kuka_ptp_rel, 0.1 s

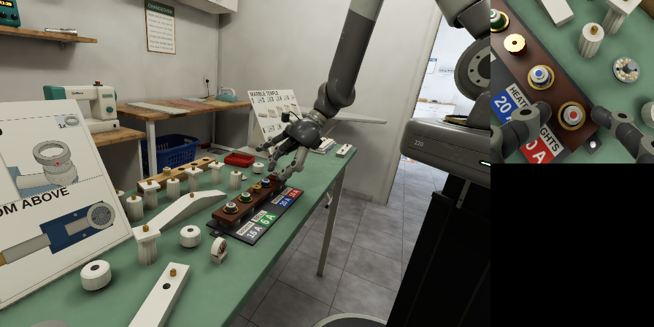R joints 75 32 5 140 95 33 -92, 323 -326 65, 54 -5 -84, -1 -100 6, 45, tips 0 -36 176, 30 122 160, 0 32 178, -30 123 159. Torso joints 840. Base. Camera 637 325 340, -29 -89 -34, -96 28 7

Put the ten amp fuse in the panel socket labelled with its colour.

PTP_REL {A1 -1.37, A2 -1.76, A3 0.24, A4 -0.58, A5 -3.34, A6 -3.35, A7 6.36}
GRIP(56.0)
SET_thumb({thumb_x 0.0, thumb_y 2.4, thumb_z -0.3})
